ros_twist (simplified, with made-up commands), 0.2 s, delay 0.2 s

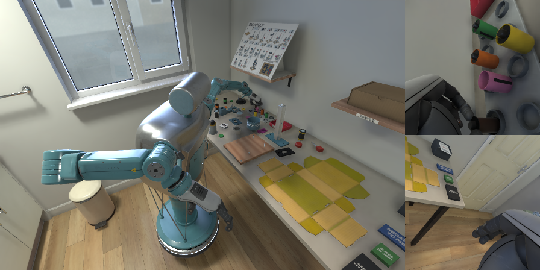R 382 -385 1042, 0 0 -100, 100 0 0, 96, tips 15 -12 123, 21 106 124, 4 106 125. L 329 837 797, 4 44 -90, -100 8 0, 7, tips 18 -30 106, 18 -62 107, 7 -44 71. Base. Camera 524 -662 1541, -36 74 -57, 92 38 -9

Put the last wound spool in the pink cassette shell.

right_twist: {linear: {x: 0.000, y: 0.000, z: 0.000}, angular: {x: 0.00, y: 0.00, z: 0.00}}
right_gripper: {position: 0.096}
right_thumb: {thumb_x: 0.000, thumb_y: 0.000, thumb_z: 0.000}
right_index: {index_x: 0.000, index_y: 0.000, index_z: 0.000}
right_middle: {middle_x: 0.000, middle_y: 0.000, middle_z: 0.000}
left_twist: {linear: {x: 0.000, y: -0.004, z: 0.057}, angular: {x: 0.00, y: 0.00, z: 0.00}}
left_gripper: {position: 0.000}
left_thumb: {thumb_x: 0.000, thumb_y: 0.000, thumb_z: 0.000}
left_index: {index_x: 0.001, index_y: 0.003, index_z: -0.005}
left_middle: {middle_x: 0.000, middle_y: 0.000, middle_z: -0.007}
cmd_vel: {linear: {x: 0.000, y: 0.000}, angular: {z: 0.00}}
